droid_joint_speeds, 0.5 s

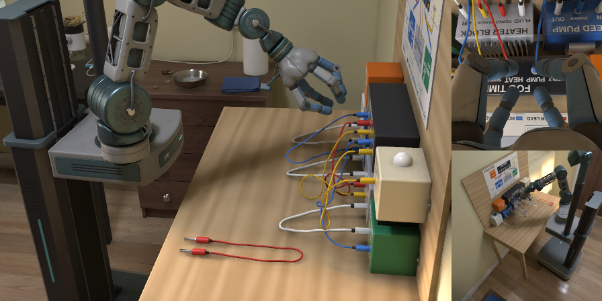R joints 64 -111 12 113 33 16 -19, 580 73 1009, 73 2 -69, 47 72 52, 38, tips 0 -29 158, 29 0 157, 0 28 157, -29 0 157. Torso joints 556. Base. Camera 676 -1212 1551, -24 85 -47, 97 25 -5

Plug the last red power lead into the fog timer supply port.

[-0.12, -0.09, -0.15, -0.13, 0.50, 0.99, 0.46, 0.76, 0.000, 0.000, 0.000, 0.000, 0.000, 0.000, 0.000, 0.000, 0.000, 0.000, 0.000, 0.000, 0.000, 0.000, 0.000, 0.000]
